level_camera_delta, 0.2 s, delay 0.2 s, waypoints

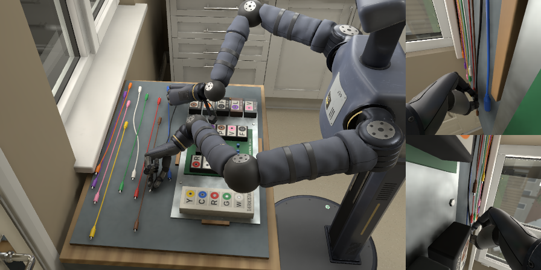R -103 938 1125, -27 56 79, -95 0 -32, 0, tips 15 38 125, 16 59 127, 6 45 63, -10 43 56, -22 41 51. L -148 947 724, -18 56 -81, 98 0 -22, 1, tips 11 -35 125, 17 -55 127, 6 -45 63, -10 -43 56, -22 -42 51. Base. Camera 977, 0 71 70, 100 -1 0

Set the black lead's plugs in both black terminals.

R500500500t502513495i502485495m500500500r500499501l501500500 L501507501500500500499t501492498i500506498m500500500r501500501l501500501 B500500500
